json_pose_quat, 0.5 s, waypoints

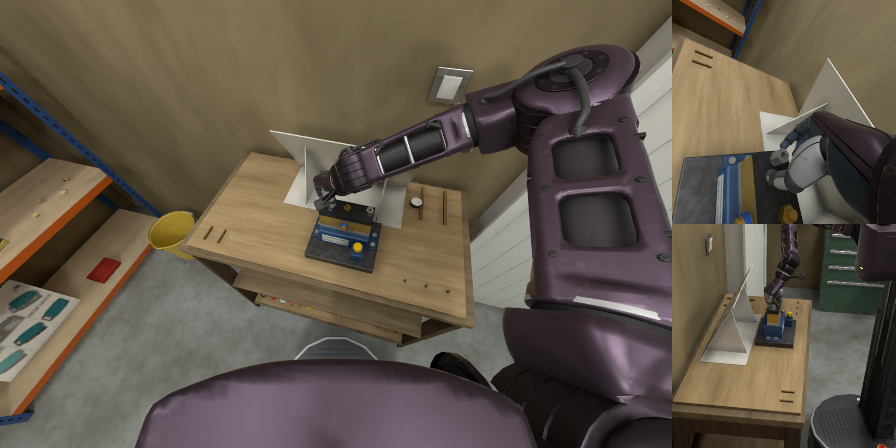R 486 25 194, 0 -1 -100, 83 56 0, 19, tips 12 17 104, 13 61 105, 5 36 62, -8 34 55, -18 33 50. Base. Head 0 57. Camera 121 -2 653, 54 0 -84, 0 -100 0
{"arm": {"position": [0.486, 0.025, 0.194], "rotation": [0.003, 0.468, 0.884, -0.004], "gripper": 0.019, "thumb": [0.012, 0.017, 0.104], "index": [0.013, 0.061, 0.105], "middle": [0.005, 0.036, 0.062], "ring": [-0.008, 0.034, 0.055], "little": [-0.018, 0.033, 0.050]}, "base": [0.000, 0.000, 0.000], "head": [0.001, 0.998]}

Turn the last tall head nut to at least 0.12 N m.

{"arm": {"position": [0.487, 0.026, 0.194], "rotation": [-0.001, 0.237, 0.972, -0.002], "middle": [0.005, 0.036, 0.061]}, "head": [-0.001, 0.997]}
